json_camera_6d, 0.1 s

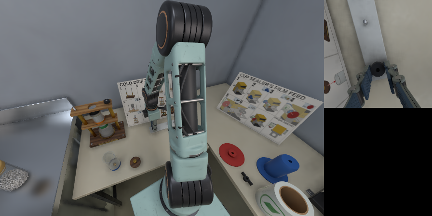R -54 123 769, 1 70 71, 37 66 -65, 29. Base. Camera 668, 0 -70 -71
{"arm": {"position": [-0.054, 0.123, 0.769], "rotation": [0.927, -0.272, 0.256, 0.374, 0.658, -0.654], "gripper": 0.029}, "base": [0.000, 0.000, 0.000]}

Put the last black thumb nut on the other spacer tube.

{"arm": {"position": [-0.054, 0.118, 0.765], "rotation": [0.924, -0.278, 0.262, 0.382, 0.656, -0.651], "gripper": 0.017}, "base": [0.000, 0.000, 0.000]}
